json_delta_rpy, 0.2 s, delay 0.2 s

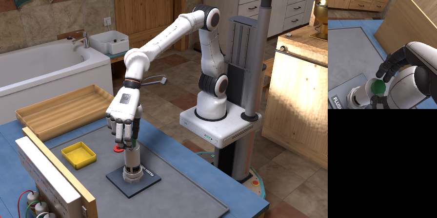R 660 143 196, -1 1 -100, 87 50 0, 44, tips 21 34 177, 34 99 178, 9 99 178, -14 57 93, -31 56 84. Base. Camera 1261 1040 972, -55 -66 -51, -76 65 0

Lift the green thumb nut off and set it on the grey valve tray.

{"arm": {"position": {"x": -0.1, "y": 0.7, "z": -0.1}, "rotation": {"roll": -0.3, "pitch": -0.2, "yaw": -10.7}}}
